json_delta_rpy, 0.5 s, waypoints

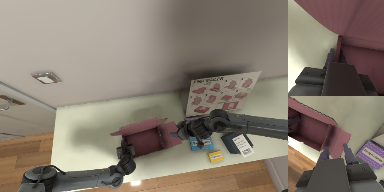R 285 -209 151, 16 30 -94, 59 -79 -15, 48. L 293 99 27, 57 9 -82, 6 -100 -7, 15. Base. Head -12 68. Camera 216 -12 928, 37 -8 -92, -21 -98 0

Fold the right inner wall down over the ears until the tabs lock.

{"right": {"position": {"x": 17.7, "y": -66.5, "z": -19.4}, "rotation": {"roll": 8.7, "pitch": 8.4, "yaw": -28.9}}, "left": {"position": {"x": 0.7, "y": 3.7, "z": -6.1}, "rotation": {"roll": 1.3, "pitch": -0.6, "yaw": 0.1}, "grip": 0.15}}
